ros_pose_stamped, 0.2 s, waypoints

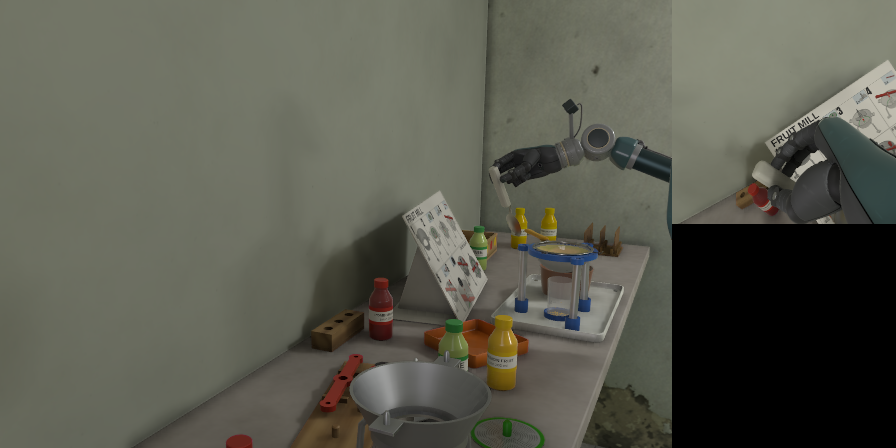R 647 -8 346, -8 89 -44, 100 9 -1, 14, tips 15 32 124, 24 61 125, 7 61 125, -10 43 56, -22 42 51. Base. Camera -546 905 540, 90 -39 -20, -40 -92 -1
pose: {position: {x: 0.6472, y: -0.0078, z: 0.3459}, orientation: {x: -0.575, y: -0.626, z: -0.353, w: 0.392}}
gripper: {position: 0.0140}
thumb: {thumb_x: 0.0146, thumb_y: 0.0319, thumb_z: 0.1242}
index: {index_x: 0.0242, index_y: 0.0611, index_z: 0.1250}
middle: {middle_x: 0.0068, middle_y: 0.0608, middle_z: 0.1253}
ring: {ring_x: -0.0101, ring_y: 0.0432, ring_z: 0.0556}
little: {little_x: -0.0220, little_y: 0.0421, little_z: 0.0505}
base: {forward: 0.0000, left: 0.0000, turn_left: 0.000}

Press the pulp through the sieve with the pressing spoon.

pose: {position: {x: 0.6468, y: -0.0076, z: 0.3462}, orientation: {x: -0.575, y: -0.626, z: -0.353, w: 0.392}}
gripper: {position: 0.0000}
thumb: {thumb_x: 0.0175, thumb_y: 0.0613, thumb_z: 0.1120}
index: {index_x: 0.0213, index_y: 0.0488, index_z: 0.1202}
middle: {middle_x: 0.0051, middle_y: 0.0449, middle_z: 0.1173}
ring: {ring_x: -0.0104, ring_y: 0.0426, ring_z: 0.0557}
little: {little_x: -0.0215, little_y: 0.0416, little_z: 0.0510}
base: {forward: -0.0107, left: -0.0077, turn_left: -0.075}
